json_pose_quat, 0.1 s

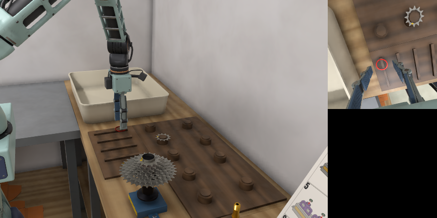R 440 277 57, 0 0 -100, -1 -100 0, 68. Base. Camera 171 -753 574, 36 84 -41, 93 -38 3
{"arm": {"position": [0.440, 0.277, 0.057], "rotation": [0.002, 1.000, -0.006, 0.000], "gripper": 0.068}, "base": [0.000, 0.000, 0.000]}

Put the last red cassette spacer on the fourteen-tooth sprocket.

{"arm": {"position": [0.441, 0.278, 0.054], "rotation": [-0.002, 1.000, -0.006, 0.003]}}
